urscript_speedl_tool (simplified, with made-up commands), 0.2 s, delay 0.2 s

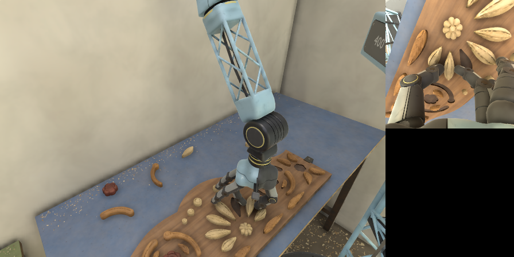R 160 612 474, -3 100 2, -95 -3 31, 22, tips 0 -25 176, 30 109 169, 0 20 178, -30 109 169. Base. Camera 661, -2 56 83, 100 4 0

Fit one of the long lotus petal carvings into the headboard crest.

speedl(in_tool([0.000, 0.000, 0.000, 0.00, 0.00, 0.00]), a=5)
rq_move(212)
set_thumb([0.000, -0.005, 0.000])
set_index([0.000, 0.000, 0.000])
set_middle([0.000, 0.008, 0.002])
set_ring([0.000, 0.000, 0.000])
set_base([0.000, 0.000, 0.00])
